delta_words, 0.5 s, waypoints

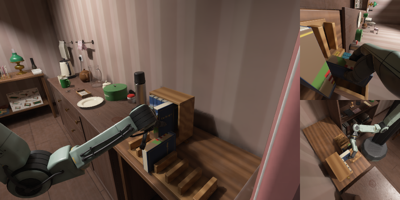R 21 404 656, 64 55 54, -66 3 75, 29, tips 21 32 148, 28 80 150, 5 80 150, -16 79 146. Camera 525, -2 40 91, 100 6 0

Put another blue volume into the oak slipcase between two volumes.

R right 18 down 1 away 21 tipaway 1 ccw 1 tipright 1 close 14t498537486i499479493m501487495r500494498
